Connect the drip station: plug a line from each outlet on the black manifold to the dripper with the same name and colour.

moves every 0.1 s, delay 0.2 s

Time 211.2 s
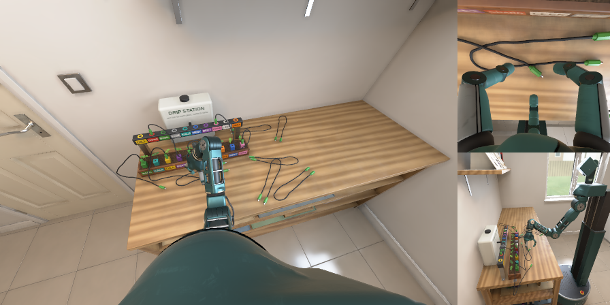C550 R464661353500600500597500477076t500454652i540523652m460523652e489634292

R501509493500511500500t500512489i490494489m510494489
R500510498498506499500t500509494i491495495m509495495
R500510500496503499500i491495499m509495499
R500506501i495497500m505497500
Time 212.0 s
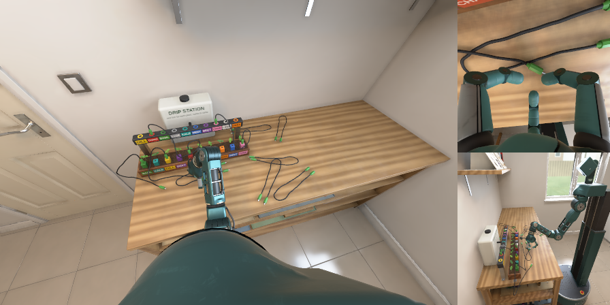C550 R465666349500600499590499457032t500473637i520511637m480511637e489639283

Rt500502500i499500500m501500500
Rt500502499i497498499m503498499
R500500499t500507497i492495495m508495495
Rt500501501i502501501m498501501
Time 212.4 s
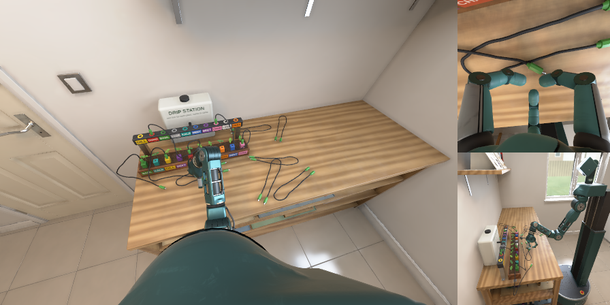C550 R465666349500600499590500457022t500478636i516509635m484509635e489639284

hold
hold
Rt500499500
R499502502
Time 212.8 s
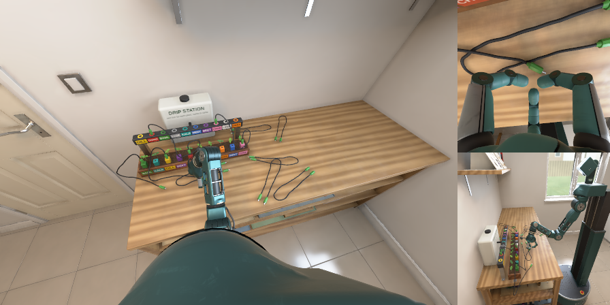C550 R465666349500600500590500457020t500480636i515509635m485509635e489639284

R495509508500499500500
R491517513
R492518512
R496515507
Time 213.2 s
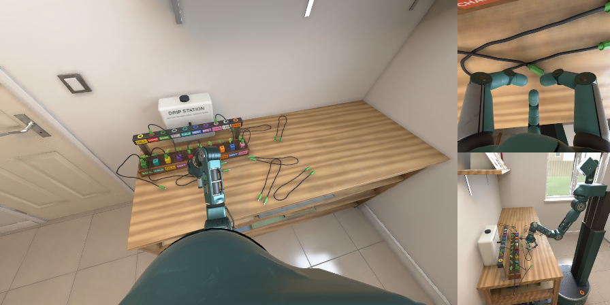C550 R464668350500600499591500458024t500479636i518510636m482510636e489638284

R499511503
R500509500
R500506499t500500501
R500506499
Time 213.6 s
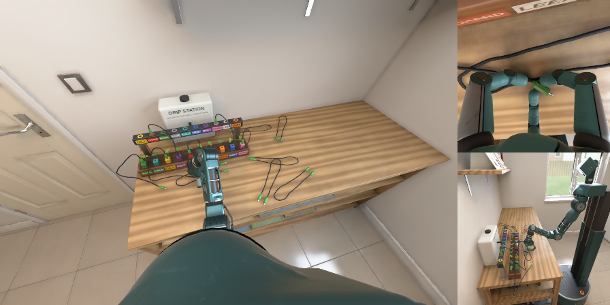C550 R462674354500600499591499458024t500480636i518510636m482510636e488638285

Rt500500502
hold
hold
R500506499499499500500t500499503i500500502
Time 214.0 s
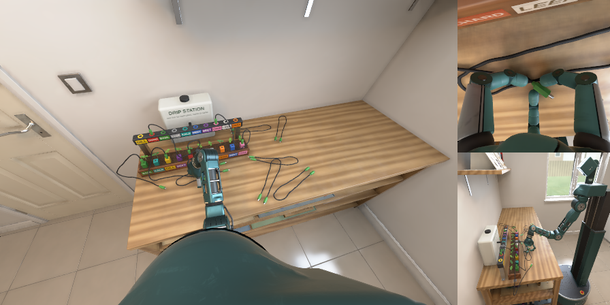C550 R462675354500600500591500458024t500480635i518510636m482510636e488638285

Rt500498501i497498501m504498500
hold
Ri500500501m504497500
Rm504497500
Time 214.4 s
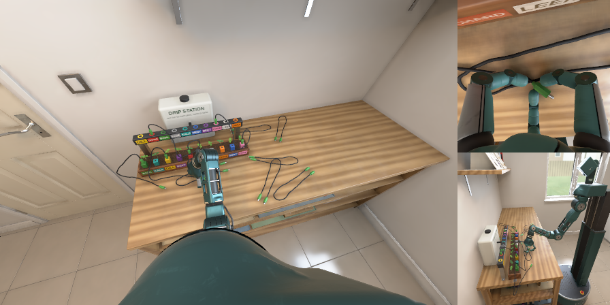C550 R461675354500600501591501459023t500480636i518510636m483510637e488638285

Rm504497500
Rm504497500
Rm505497500
Rt500500501i499499500m502499498
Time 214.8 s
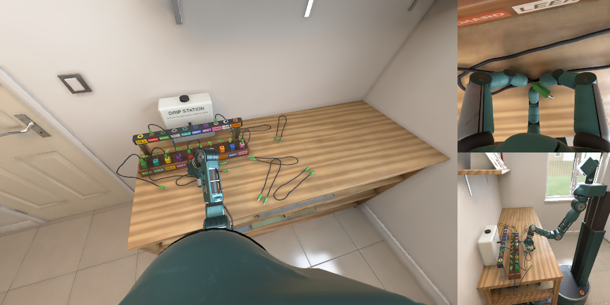C550 R462675354500600501591500459020t500480635i517510635m488507637e488638285

Rt500505499i493496497m507496494
Rt500509496i487493493m512493489
Rt500512494i484491489m516491486
Rt500511494i484491490
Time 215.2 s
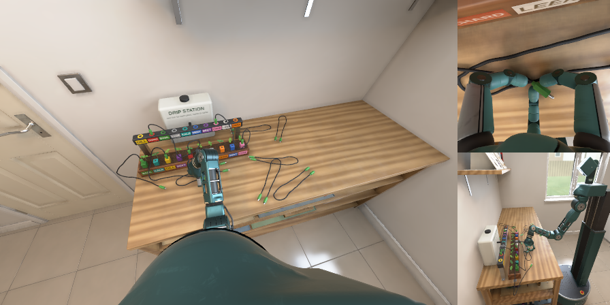C550 R462675354500600501591500459017t500480635i517510635m490506636e488638285

R501504498
Rt500509496
Rt500508496i484491491m515491489
hold
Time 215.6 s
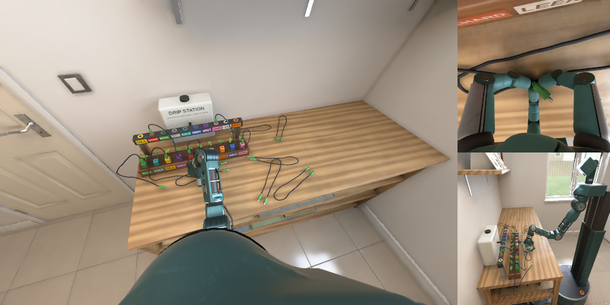C550 R462675354500600501591500459011t500485633i516509634m492504634e488638285

Rt500508495
Rt500509495i483490490m516491488
hold
Rm516491487
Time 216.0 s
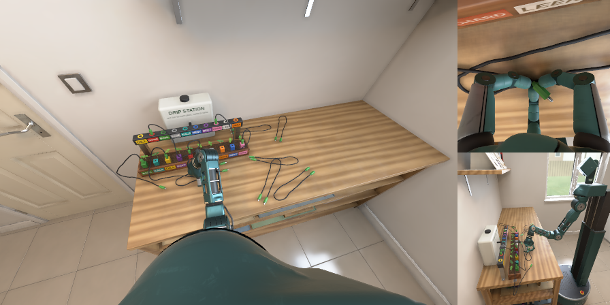C550 R462675354500600501591500459011t500486633i516509634m493504635e488638285

hold
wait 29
R501503498
R501499498
R501494499t500508495
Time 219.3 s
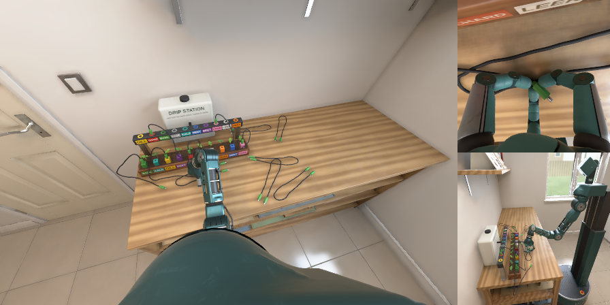C550 R461675354500600501591501459010t500486634i516509634m493504635e488638285

R501488500i482489488m516491487
R500482500t500506496
R500478500
R500482500i481489487
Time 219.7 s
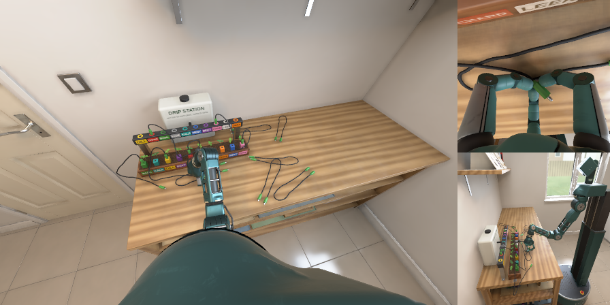C550 R462672353500600500591500459008t500490632i516509636m493504635e488638285

R500491500m516491487
hold
R500500500t500507496
hold
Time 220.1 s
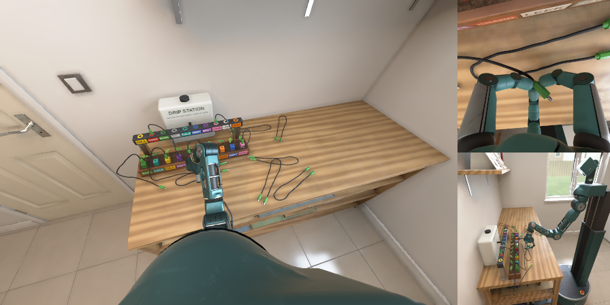C550 R462666353500600500591500459008t500490633i516509636m494504635e488636288

R500505500m517490486
R501513500i480489487
R501520499t500507495
R501521500
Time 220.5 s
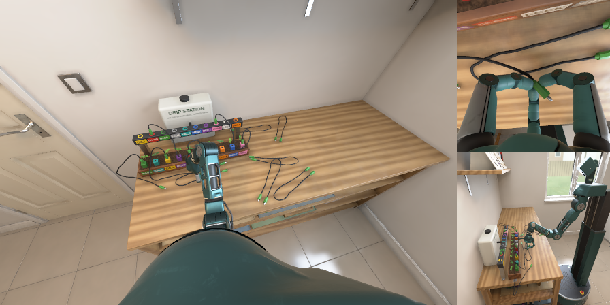C550 R462666353500600500591500459007t500490633i516509636m494504636e488636288

R501516500t500506496i482489488m515492488
R501508499t500499499i489494494m505497494
Rt500492502i498499499m493504499
R500501500t500490503i501501500m489506500
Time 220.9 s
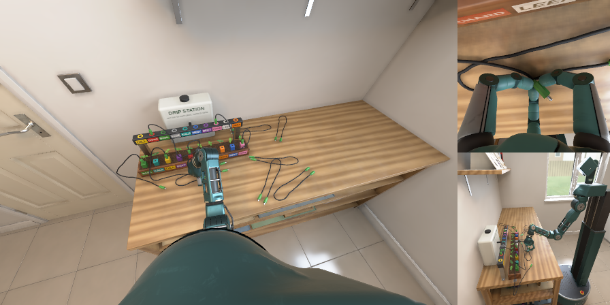C550 R462674353500600499591500459007t500490634i516509636m494504636e488638285

Rt500490504i502501500m489506501
Rt500492503m491505501
Rm497502501
Ri502501501
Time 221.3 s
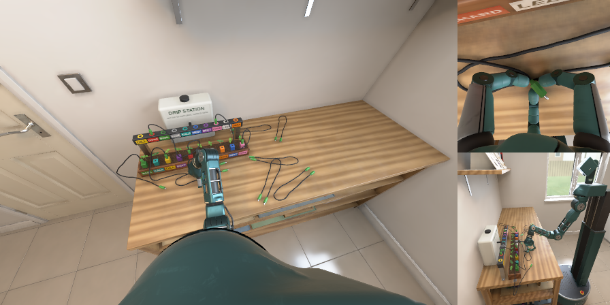C550 R462675353500600500591500459020t500481636i516509636m485509636e488638285

R500499500t500494500i507504501m498501500
R500495500i508504501
R500493500t500495500i509505501m496502500
R500493501t500495499i507504500m493504500
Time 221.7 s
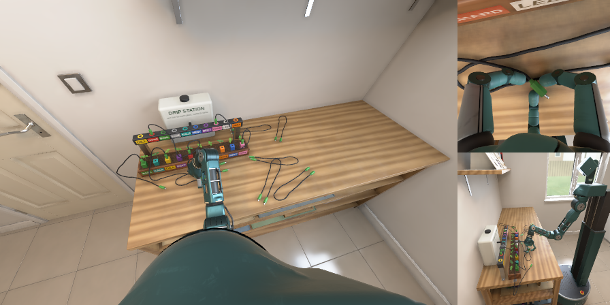C550 R462674353500600500591500459028t500476637i518510636m481511637e488638285

R500494500t500498499i502501500m495503500
R500494500t500495503i505503504m492504504
R500494500t500496504i505503505m494504505
R500495500t500492510i509505512m490506512
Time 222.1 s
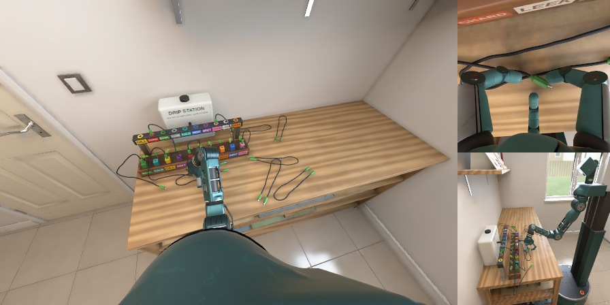C550 R462672353500600500591500459044t500469636i527515637m475515637e488638286

R500496500t500489513i510506513m489506513
R500497500t500491510
R500495500i504502504
R500491500
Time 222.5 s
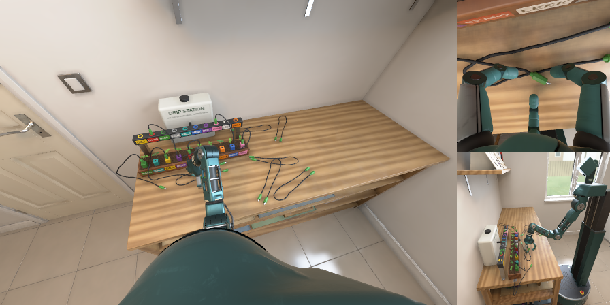C550 R462669353500600500591500459066t500460647i536521649m463521649e488637286

R500485500
R500479500t500498501
R500481500
R500490500t500499500
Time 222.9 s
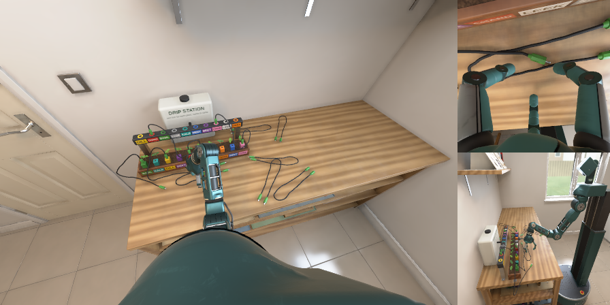C550 R462666353500600500591500459075t500455652i540523653m460523653e488636288

hold
hold
R505507488503499500500t500503498i497499498m503498498
R509513480506498501500t500508492i493496491m508496491
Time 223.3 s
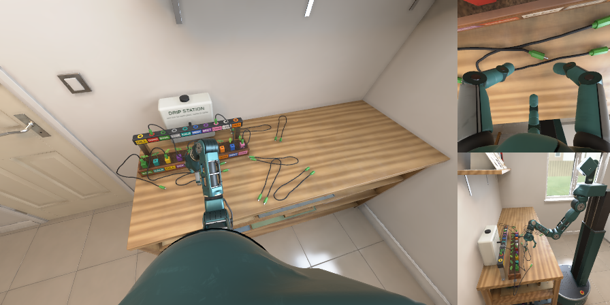C550 R462661353500600500591500459076t500454652i540523653m460523653e488635290

R504513497503496501500t500511488i490494486m510494486
R496509522499494500500t500512487i490494487m510494487
R493506528496495499500t500510492i490494492m509495492
R495505520496498499500t500507496i491495497m509495497
